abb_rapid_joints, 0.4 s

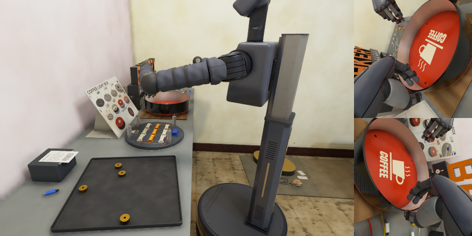R joints 60 54 -57 91 87 -57 -54, 614 -253 149, 36 -9 -93, 27 96 1, 20, tips 15 29 125, 24 65 125, 6 64 125, -10 40 66, -21 39 59. L joints 75 31 -77 81 86 -51 -48, 642 60 149, 38 1 -93, -8 100 -2, 20, tips 15 -29 124, 24 -64 126, 6 -64 125, -10 -40 66, -21 -39 60. Torso joints 652. Base. Camera -214 1023 504, 52 -77 -37, -83 -56 0
T_ROB_R: MoveAbsJ [59.7,54.1,-56.7,91.3,87.1,-57.2,-54.2], vmax, fine, tool0;
T_ROB_R: g_MoveTo 19.8;
T_ROB_R: Set_thumb [15.4,29.5,124.5];
T_ROB_R: Set_index [23.8,64.6,125.3];
T_ROB_R: Set_middle [6.0,64.0,125.2];
T_ROB_R: Set_ring [-10.1,39.8,66.2];
T_ROB_R: Set_little [-21.0,39.3,59.2];
T_ROB_L: MoveAbsJ [74.9,31.4,-76.6,81.4,86.4,-51.0,-47.7], vmax, fine, tool0;
T_ROB_L: g_MoveTo 19.7;
T_ROB_L: Set_thumb [14.9,-29.4,124.4];
T_ROB_L: Set_index [23.9,-64.1,125.8];
T_ROB_L: Set_middle [5.9,-64.0,125.4];
T_ROB_L: Set_ring [-10.3,-40.5,66.3];
T_ROB_L: Set_little [-21.2,-39.1,59.8];
Set_torso [651.6];
Set_base [0.0,0.0,0.0];

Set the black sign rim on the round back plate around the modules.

T_ROB_R: MoveAbsJ [58.7,54.5,-56.7,91.3,86.7,-56.3,-54.2], vmax, fine, tool0;
T_ROB_R: g_MoveTo 20.1;
T_ROB_R: Set_thumb [15.3,29.5,124.5];
T_ROB_R: Set_index [23.8,64.1,125.8];
T_ROB_R: Set_middle [6.0,64.3,125.0];
T_ROB_R: Set_ring [-10.2,39.8,65.9];
T_ROB_R: Set_little [-21.0,39.0,59.7];
T_ROB_L: MoveAbsJ [74.2,30.6,-76.6,80.1,86.6,-50.5,-49.1], vmax, fine, tool0;
T_ROB_L: g_MoveTo 19.8;
T_ROB_L: Set_thumb [14.8,-29.4,124.4];
T_ROB_L: Set_index [23.9,-63.7,125.3];
T_ROB_L: Set_little [-20.8,-39.1,59.9];
